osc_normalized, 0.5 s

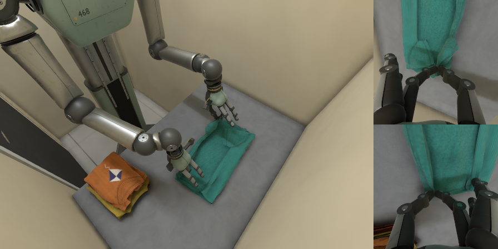R 556 -91 55, 17 4 -98, 98 13 18, 0, tips 0 -13 146, 23 78 145, 0 4 148, -23 78 145. L 520 187 128, 30 -3 -95, -95 -11 -30, 0, tips 0 14 145, 23 -86 142, 0 -3 147, -23 -80 144. Base. Camera 757 -273 785, -39 41 -82, 74 67 -2

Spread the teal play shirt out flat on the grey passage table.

[0.099, 0.012, -0.012, 0.013, -0.022, 0.001, 1.00, 0.000, 0.000, 0.000, 0.000, 0.000, 0.000, 0.000, 0.000, 0.000, 0.000, 0.000, 0.000, 0.292, 0.035, -0.083, 0.093, -0.025, -0.266, 1.00, 0.000, 0.000, 0.000, 0.000, 0.000, 0.000, 0.000, 0.000, 0.000, 0.000, 0.000, 0.000, 0.000, 0.000, 0.000]
